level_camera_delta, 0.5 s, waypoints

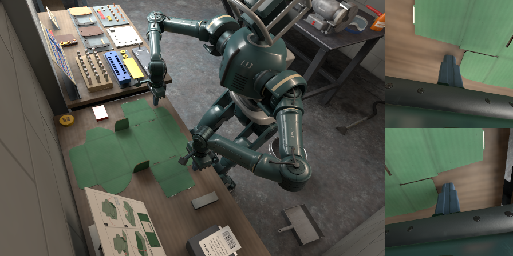R -72 850 849, -1 100 0, -48 -1 88, 0. L 123 849 498, 0 100 0, -48 0 88, 0. Base. Camera 1647, 10 77 64, 99 -13 0

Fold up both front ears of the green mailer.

R502508496500499500500 L499508504 B500500500
